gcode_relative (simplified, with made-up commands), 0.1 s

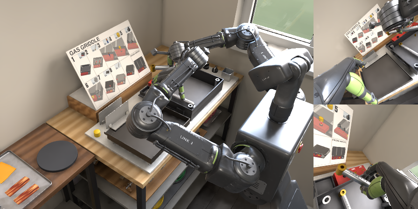R 608 -263 1083, 14 -15 -98, 56 -80 21, 17, tips 15 31 124, 23 63 125, 6 63 125, -10 43 56, -22 41 51. L 427 18 1186, 0 0 -100, -100 0 0, 96, tips 15 12 123, 21 -106 124, 4 -106 125, -13 -107 122, -28 -104 102. Base. Camera -95 836 1929, 44 -63 -64, -80 -59 2

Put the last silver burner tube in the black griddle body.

T1 G91 G1 X-12.1 Y-20.9 Z-3.0 A0.5 B-0.8 C-5.6 S1.8
T2 G91 G1 X0.0 Y-0.4 Z0.0
